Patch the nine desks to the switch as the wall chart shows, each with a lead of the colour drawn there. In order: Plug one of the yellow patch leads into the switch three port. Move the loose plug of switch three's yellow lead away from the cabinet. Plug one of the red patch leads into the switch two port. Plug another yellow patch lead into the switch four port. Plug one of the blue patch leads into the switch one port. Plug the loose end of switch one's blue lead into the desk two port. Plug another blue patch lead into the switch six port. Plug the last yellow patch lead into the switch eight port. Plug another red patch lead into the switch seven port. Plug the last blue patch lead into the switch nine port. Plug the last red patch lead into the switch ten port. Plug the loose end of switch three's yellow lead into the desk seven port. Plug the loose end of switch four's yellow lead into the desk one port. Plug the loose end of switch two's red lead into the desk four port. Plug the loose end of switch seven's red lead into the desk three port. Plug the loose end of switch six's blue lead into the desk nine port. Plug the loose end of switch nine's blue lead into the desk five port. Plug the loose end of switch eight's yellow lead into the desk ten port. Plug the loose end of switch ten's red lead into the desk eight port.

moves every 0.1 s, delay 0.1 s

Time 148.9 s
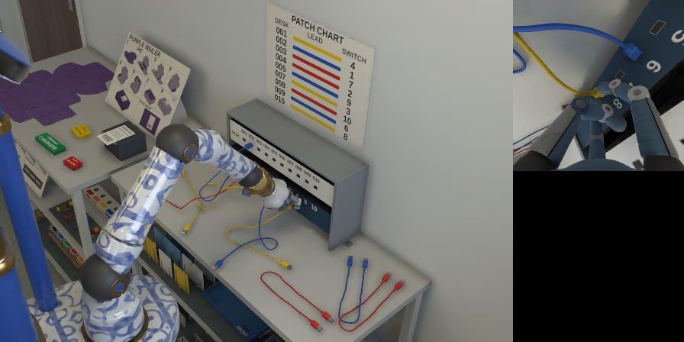C537 R528801614549577541559437550020t500528601i512501642m488502643e459697542

R504501504501501498500
R504500504
R503500502501500499500
hold
hold
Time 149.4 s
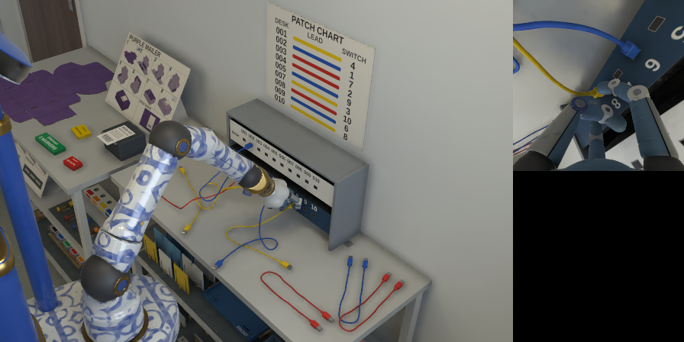C537 R529801614551576541558435548019t500528601i512500641m488501642e454698547

hold
Rt500500501i486499497m513499497
Rt500500499i482499491m518498491
hold
hold
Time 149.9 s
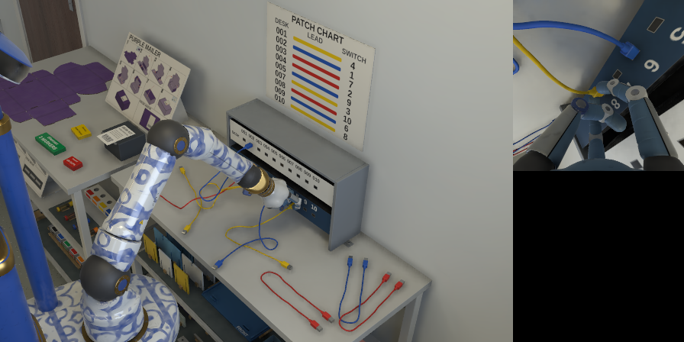C537 R529801615551575541558434548019t500528601i511499642m487499643e453698548

hold
hold
Rt500500501
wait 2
R503509501501501499500
R505507503503500497500e460520543
R505501507505500493500e454527546
R508498509507500491500e460530539
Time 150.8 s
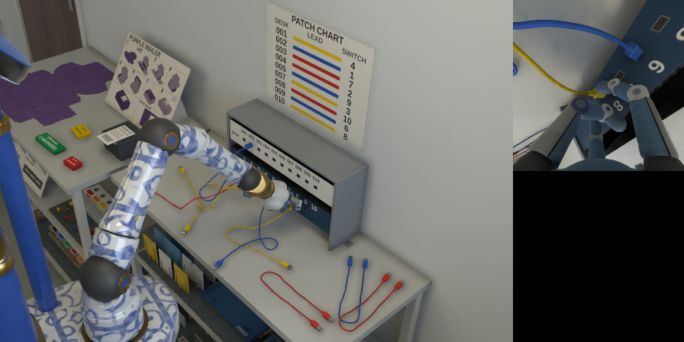C537 R530802615552574543557433547019t500528601i512498641m488499641e445702556

R510495510505500493500e478523524
R511496510502500496500e496512510
R509499508
R505500505
R502501502
